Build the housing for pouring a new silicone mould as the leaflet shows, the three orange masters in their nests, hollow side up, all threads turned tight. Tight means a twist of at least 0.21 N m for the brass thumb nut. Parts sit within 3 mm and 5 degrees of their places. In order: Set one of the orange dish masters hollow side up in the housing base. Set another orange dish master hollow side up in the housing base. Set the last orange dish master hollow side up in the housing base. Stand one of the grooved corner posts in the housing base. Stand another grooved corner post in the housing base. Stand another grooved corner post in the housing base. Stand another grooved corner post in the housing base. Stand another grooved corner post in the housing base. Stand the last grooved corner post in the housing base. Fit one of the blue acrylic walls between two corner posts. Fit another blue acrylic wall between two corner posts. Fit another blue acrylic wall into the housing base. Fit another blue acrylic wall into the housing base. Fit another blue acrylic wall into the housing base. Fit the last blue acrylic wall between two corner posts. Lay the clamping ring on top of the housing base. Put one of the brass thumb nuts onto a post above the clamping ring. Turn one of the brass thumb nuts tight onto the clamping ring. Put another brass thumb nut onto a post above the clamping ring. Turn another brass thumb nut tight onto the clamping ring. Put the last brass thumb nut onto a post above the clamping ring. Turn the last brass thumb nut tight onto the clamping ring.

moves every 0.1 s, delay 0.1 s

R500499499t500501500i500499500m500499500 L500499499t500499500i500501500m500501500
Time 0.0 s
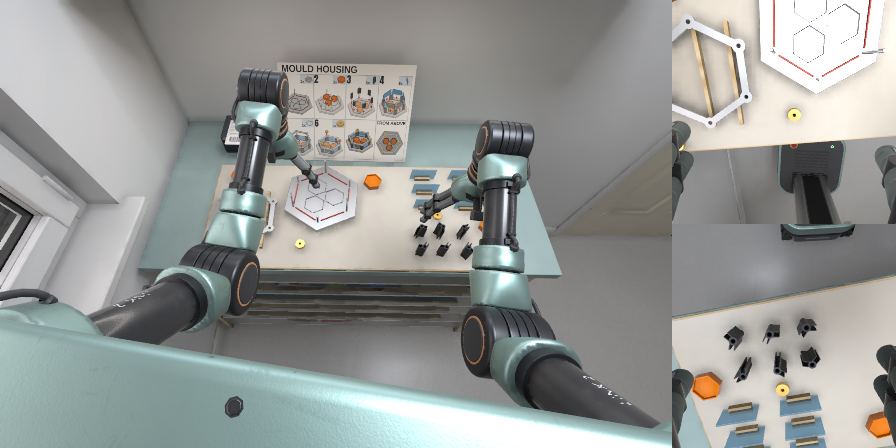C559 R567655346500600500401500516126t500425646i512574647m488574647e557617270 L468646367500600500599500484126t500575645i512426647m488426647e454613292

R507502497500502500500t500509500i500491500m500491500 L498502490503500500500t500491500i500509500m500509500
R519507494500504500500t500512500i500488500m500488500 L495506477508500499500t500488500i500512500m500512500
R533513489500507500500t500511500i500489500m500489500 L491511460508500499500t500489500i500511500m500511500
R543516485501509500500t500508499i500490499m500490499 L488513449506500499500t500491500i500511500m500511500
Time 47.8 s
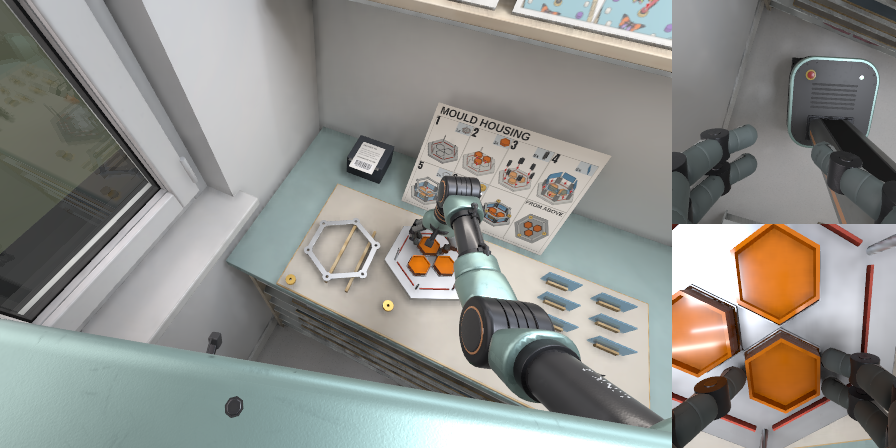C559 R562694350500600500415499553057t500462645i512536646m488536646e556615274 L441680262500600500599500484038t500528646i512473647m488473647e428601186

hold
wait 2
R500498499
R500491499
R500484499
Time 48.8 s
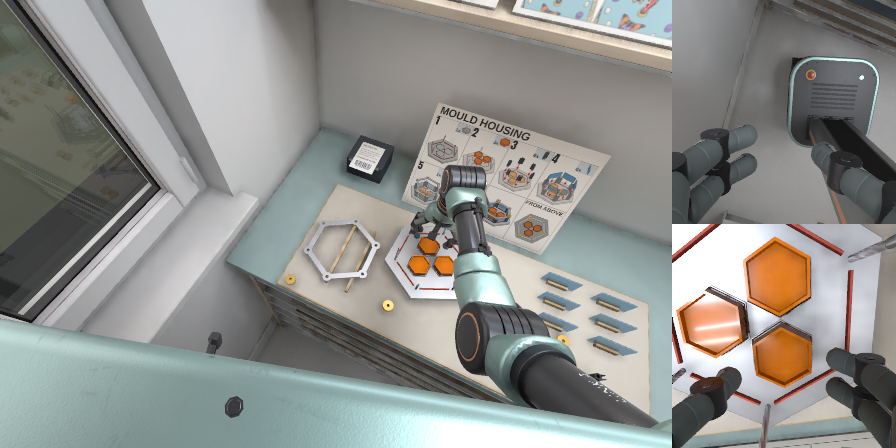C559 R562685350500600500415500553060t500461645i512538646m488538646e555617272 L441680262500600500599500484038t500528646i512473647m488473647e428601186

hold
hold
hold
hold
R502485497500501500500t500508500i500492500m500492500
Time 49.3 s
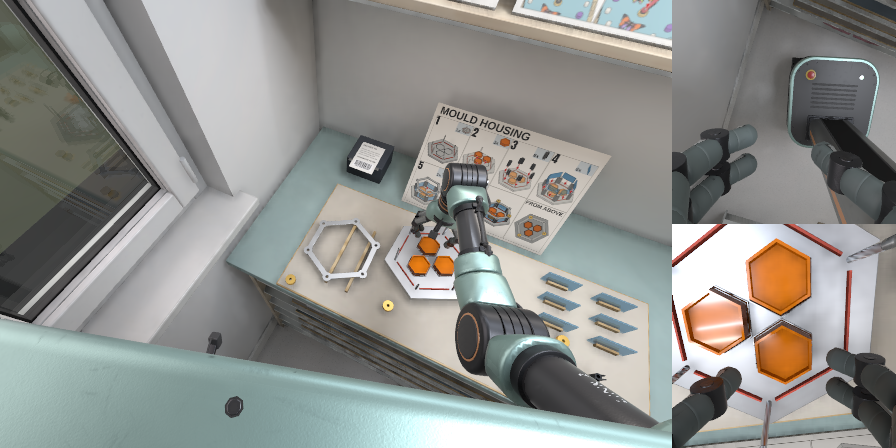C559 R562685350500600500415500553060t500461645i512538646m488538646e555617272 L441680262500600500599500484038t500528646i512473647m488473647e428601186

R505472492500504500500t500512500i500488500m500488500
R513470481500509500500t500512500i500488500m500488500
R521475470500515500500t500512500i500488500m500488500
R528485461500519500500t500502500i500499500m500499500
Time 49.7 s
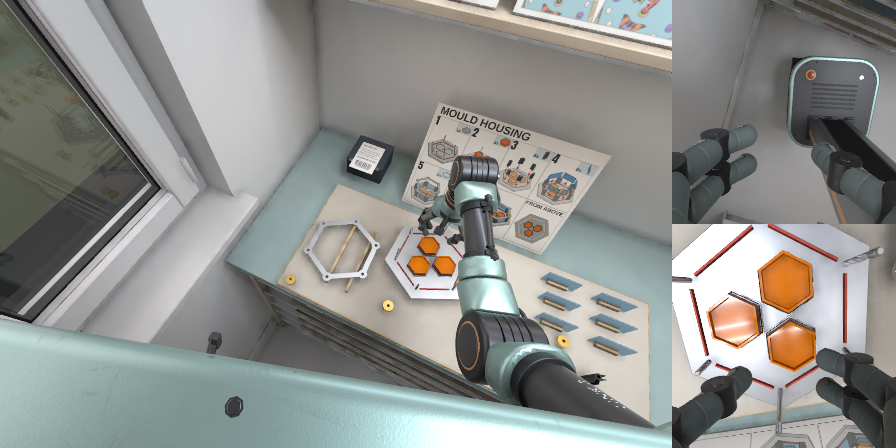C559 R566675345501600500420500560039t500472645i512528646m488528646e557621264 L441680262500600500599500484038t500528646i512473647m488473647e429601186

R532495456500522501500t500506498i500495499m500495499
R534500453499523501500t500504500i500495500m500495500
R533500455499523500500t500506499i500495499m500495499
R534499453499523500500t500501501i500499501m500498501
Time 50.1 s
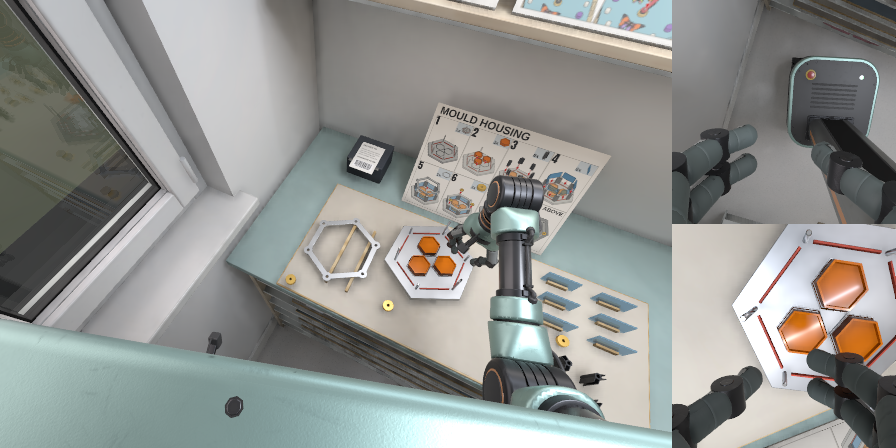C559 R579672327500600500443500582027t500478645i512522646m488522646e569626247 L441680262500600500599500484038t500528646i512473647m488473647e428601186

R533499454500523500500t500502500i500498500m500498500
R534500453500524500500t500507498i500494499m500494499
R533500455500523500500t500502500i500498500m500498500
R533500454500523500500t500506499i500495499m500495499
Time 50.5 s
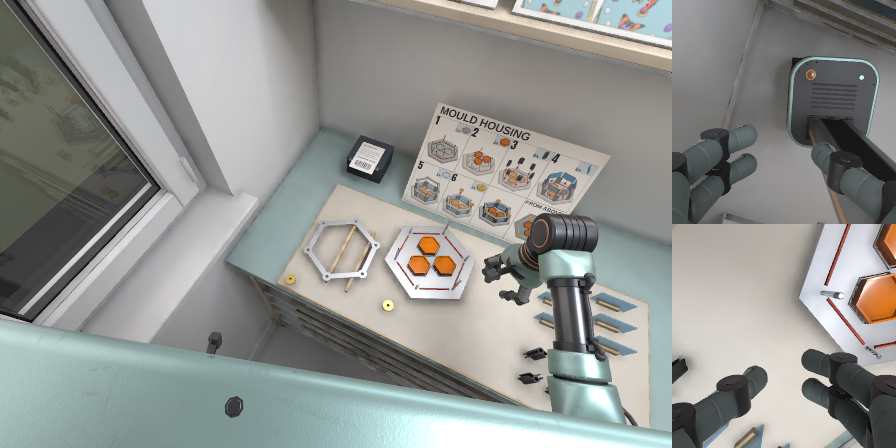C559 R592672310500600500470500595022t500481645i512520646m488519646e583625232 L441680262500600500599500484038t500528646i512473647m488473647e428601186

R532500455500523500500t500496502i500502501m500502501
R532501456500523501500
R529505460500521501500
R523515468499517500500
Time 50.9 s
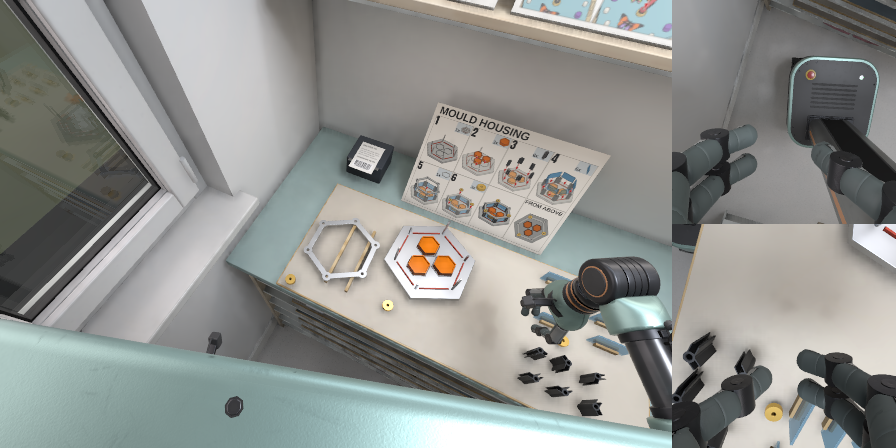C559 R607673289500600501507499600021t500481645i512518646m488518647e611605208 L441680262500600500599500484038t500528646i512473647m488473647e428601186

R517525476499513500500
R508526488500507500500
R502522495
R500512499
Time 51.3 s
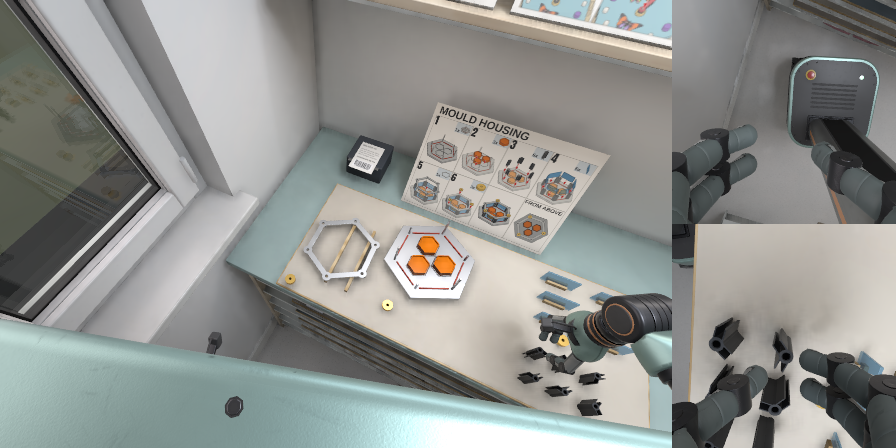C559 R613683281500600500523500597022t500480646i512519647m488519647e611603204 L441680262500600500599500484038t500528646i512473647m488473647e428601186

R499504500
hold
hold
hold
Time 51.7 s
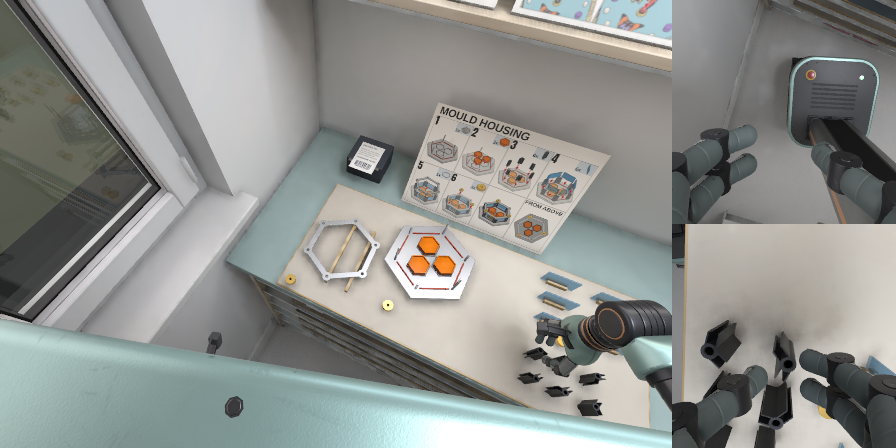C559 R613685280500600500523500597022t500480646i512519647m488519647e610604204 L441680262500600500599500484038t500528646i512473647m488473647e428601186

hold
R499499501
hold
hold
R499499500
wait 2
R499507500500501500500
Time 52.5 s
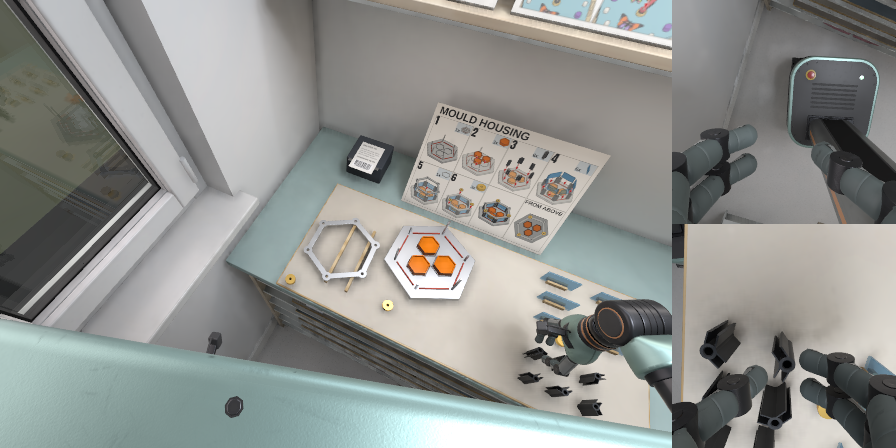C559 R613685281500600500522500597022t500480646i512519647m488519647e610604204 L441680262500600500599500484038t500528646i512473647m488473647e428601186

R499515500
R499518500
R499514500
R499508500
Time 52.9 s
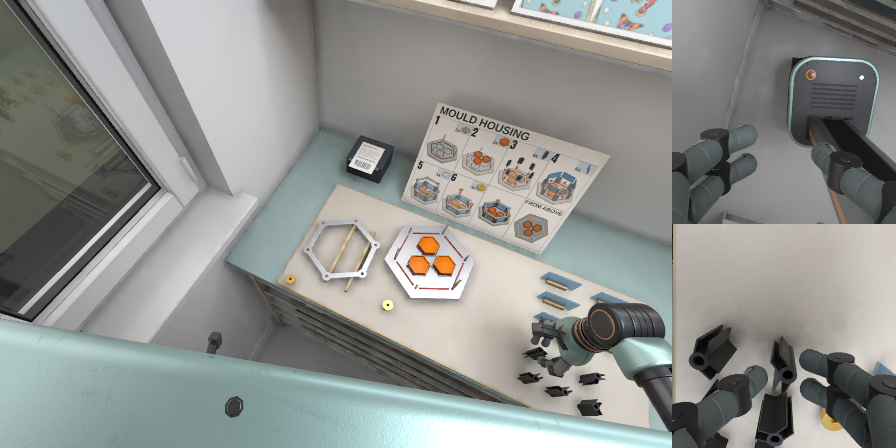C559 R613691281499600500523500597022t500480646i512519647m488519647e605609205 L441680262500600500599500484038t500528646i512473647m488473647e428601186

R500502500
hold
hold
Rt500506500i500495500m500495500
hold
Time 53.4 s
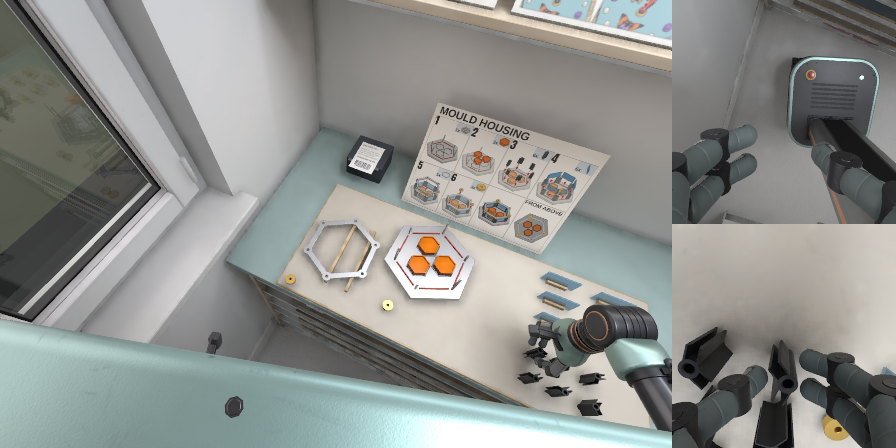C559 R613692281500600500523500597022t500480646i512519647m488519647e605610206 L441680262500600500599500484038t500528646i512473647m488473647e428601186

Rt500506500i500495500m500495500
Rt500506500i500495500m500495500
Rt500506500i500495500m500495500
Rt500506500i500495500m500495500
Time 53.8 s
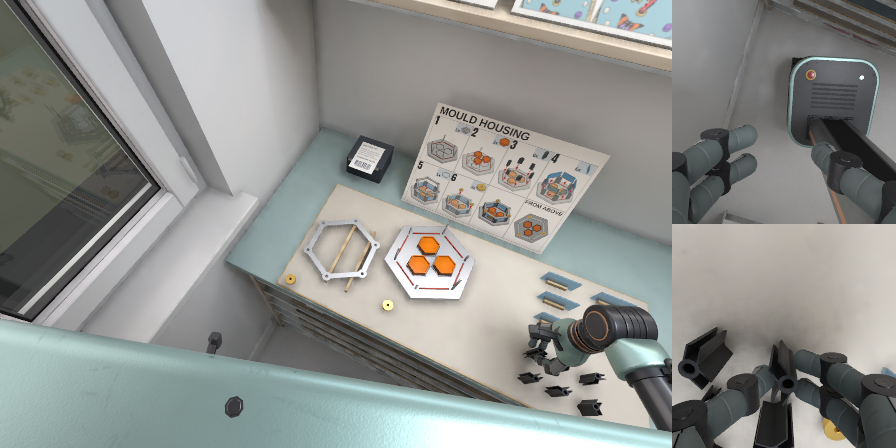C559 R613692281500600500523500597009t500487646i512513647m488513647e605610206 L441680262500600500599500484038t500528646i512473647m488473647e428601186

Rt500501500i500494500m500499500
Rt500500499i500494499
Rt500505498i500497499m500496499
Rt500512495i500495497m500492497
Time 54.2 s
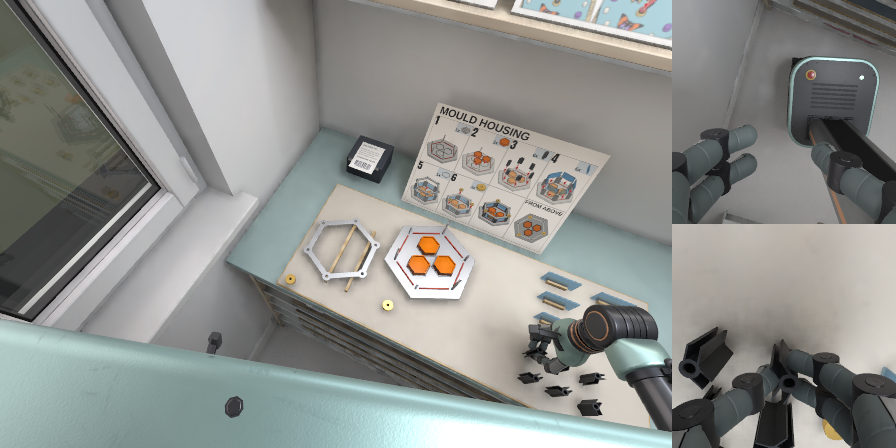C559 R613692281500600500523500597006t500487646i512509647m488512647e605610206 L441680262500600500599500484038t500528646i512473647m488473647e428601186

Rt500515494i500493496m500490496
Ri500492496
R499492500i500491496
R499478500i500490496m500490496
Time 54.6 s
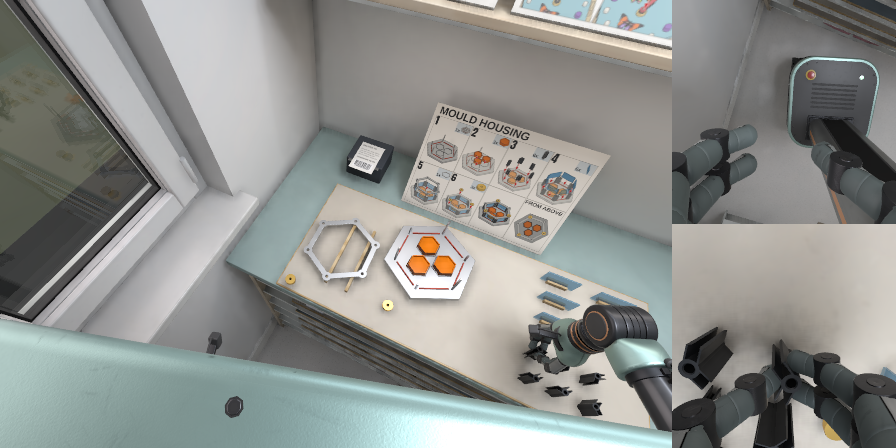C559 R613692281500600500523500597002t500491645i512510647m488510647e605609205 L441680262500600500599500484038t500528646i512473647m488473647e428601186

R497467504500503500500
R494462511500507500500
R490467521501514499500
R485479531501520499500t500513494i500489495
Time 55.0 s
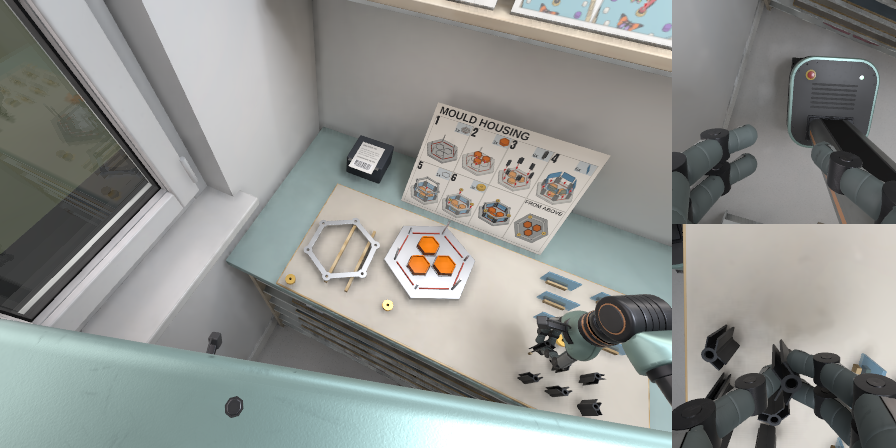C559 R611679284500600500530500595002t500491646i512510647m488510647e611604207 L441680262500600500599500484038t500528646i512473647m488473647e428601187

R481489539500525500500
R478495544500528500500m500489495
R477498546500529500500
R477499546500530499500
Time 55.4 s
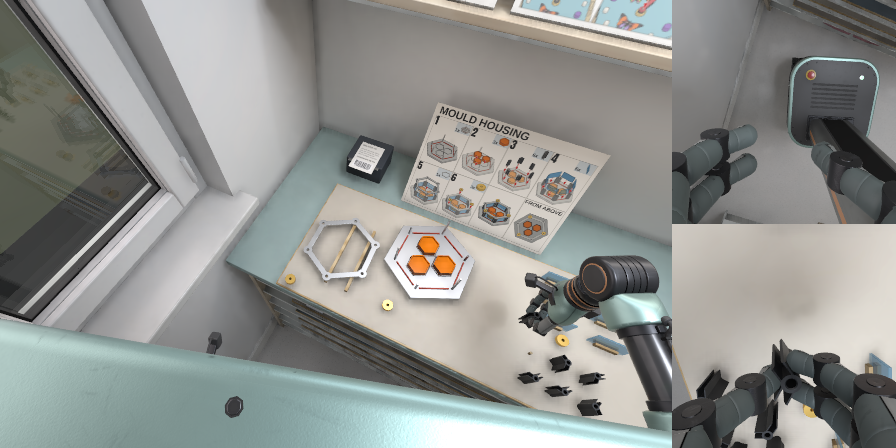C559 R604675300501600501563499578002t500491646i512510646m488510647e596619223 L441680262500600500599500484038t500528646i512473647m488473647e428601186

R477499546501530499500
R478499544501529499500t500514493i500488495m500489495
R478499543500529499500t500515493m500488495
R478499544500530499500
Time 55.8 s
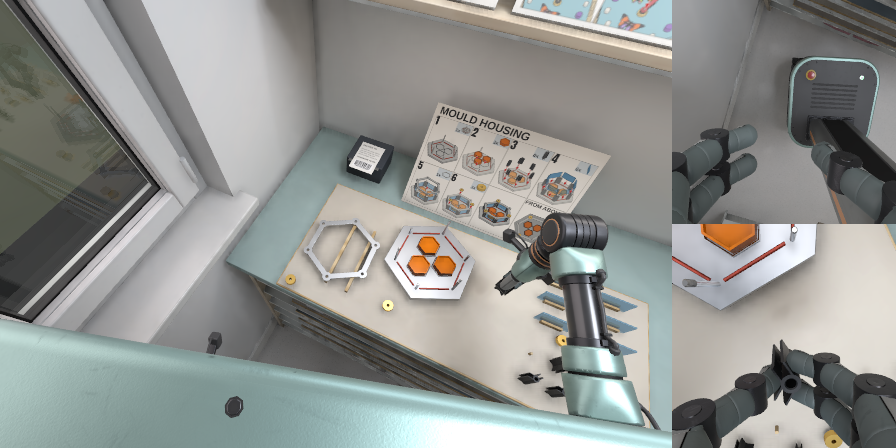C559 R595675319502600501590498544002t500491645i512510646m488510646e579625244 L441680262500600500599500484038t500528646i512473647m488473647e428601186

R479500543501528499500
R481502538501525499500
R486505529501519499500
R491509518501513499500
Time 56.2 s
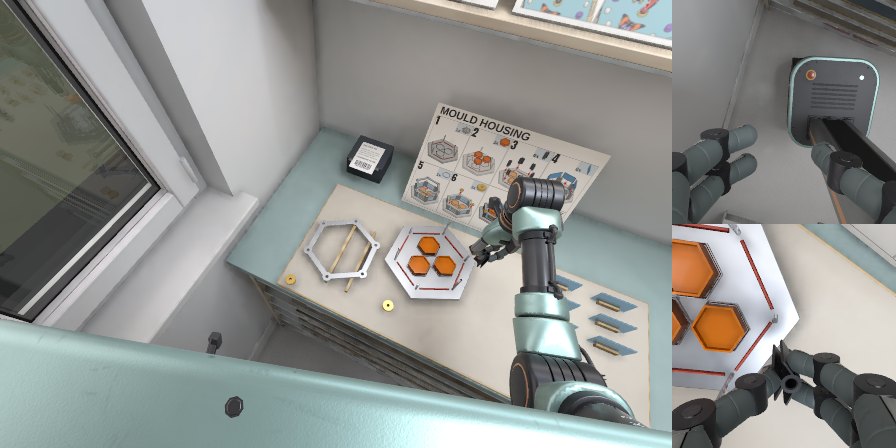C559 R587676336503600499600497507002t500491645i512510646m488510646e570622260 L441680262500600500599500484038t500528646i512473647m488473647e428601186

R495509509501507500500
hold
hold
hold
